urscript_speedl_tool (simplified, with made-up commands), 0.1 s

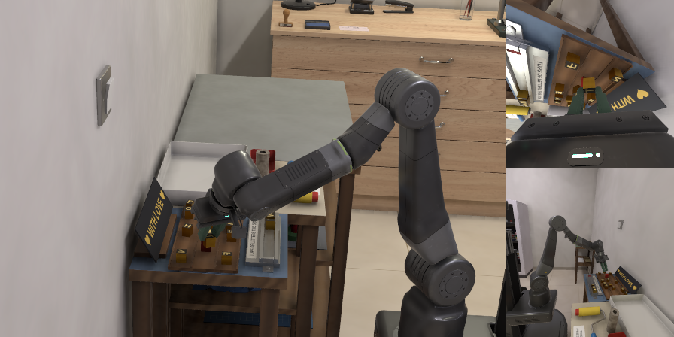R -59 842 1621, -26 84 48, -88 0 -47, 21. Base. Camera 1711, 2 39 92, 100 -4 0

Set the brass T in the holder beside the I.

speedl(in_tool([-0.029, -0.042, -0.039, -0.34, 0.00, -0.52]), a=5)
rq_move(225)
set_base([0.000, 0.000, 0.00])
